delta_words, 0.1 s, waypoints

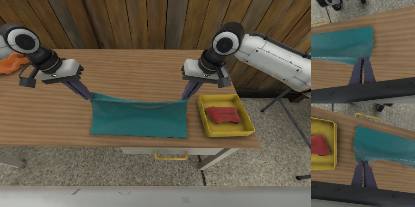R 124 426 341, -20 98 9, -98 -20 -2, 5. L -277 426 342, 20 97 9, -98 20 2, 6. Base. Head 0 55. Camera 1350, 0 81 58, 100 0 0

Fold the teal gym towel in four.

R right 1 down 7 away 22 tipaway 4 close 1 L down 6 away 22 tipaway 4 close 2 B500500500 E500503
